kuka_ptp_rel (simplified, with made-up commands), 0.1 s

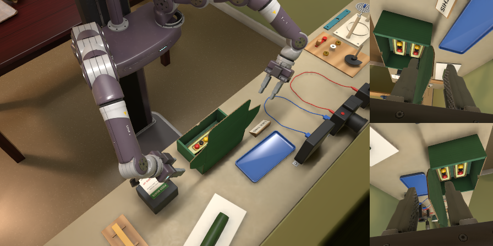R joints 20 67 -9 71 -140 -68 54, 579 -233 1060, 6 61 -79, -100 9 -1, 40. L joints 21 67 -7 67 -140 -68 54, 582 245 1059, 8 -61 -79, 99 10 2, 39. Torso joints 839. Base. Camera 935 -500 1985, -42 37 -83, 67 74 -1

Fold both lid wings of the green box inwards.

R: PTP_REL {A1 -0.38, A2 1.31, A3 -0.08, A4 -1.50, A5 0.71, A6 -1.09, A7 -0.33}
R: GRIP(36.3)
L: PTP_REL {A1 -0.27, A2 1.27, A3 -0.18, A4 -1.49, A5 0.58, A6 -1.33, A7 -0.18}
L: GRIP(36.1)
